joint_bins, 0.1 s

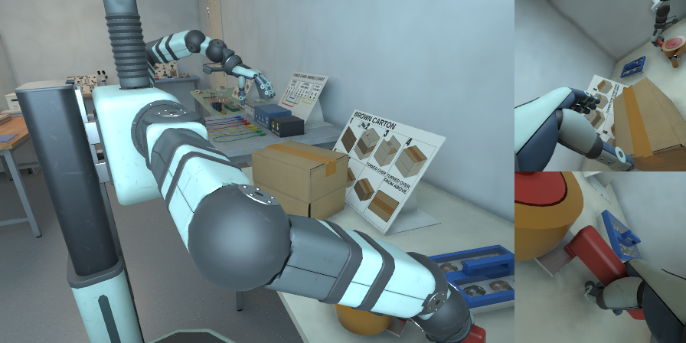R joints 87 99 65 93 22 -9 -112, 395 -541 797, 10 -10 -99, 96 28 6, 0, tips 29 43 97, 17 33 83, 5 31 75, -8 29 72. L joints 154 64 55 127 38 -22 -63, 416 138 1130, 15 -22 -96, -54 80 -26, 81, tips 13 10 103, 17 -89 104, 3 -89 106, -11 -90 102. Torso joints 707. Base. Camera -39 -724 1282, 43 82 -38, 88 -48 -5

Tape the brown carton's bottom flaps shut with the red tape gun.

128 128 128 128 128 128 128 231 127 123 127 128 135 128 128 138 130 127 144 132 128 128 128 128 128 128 128 253 128 128 128 128 128 128 128 128 128 128 128 128 128 128 128 128
